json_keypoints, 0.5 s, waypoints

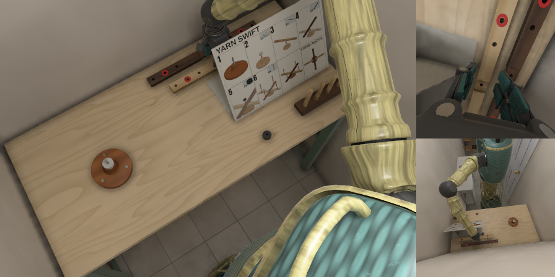R 801 -405 899, 0 0 -100, 99 -12 0, 47. Base. Camera 164 101 2116, 31 -22 -93, -62 -78 -2
{"arm": {"points": [801.0, -404.5, 1018.7, 767.8, -400.6, 898.6, 834.4, -408.5, 898.7]}, "base": [0.0, 0.0, 0.000]}

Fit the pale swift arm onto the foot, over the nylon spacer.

{"arm": {"points": [799.3, -410.3, 995.3, 766.4, -406.8, 875.2, 832.9, -414.8, 875.4]}}
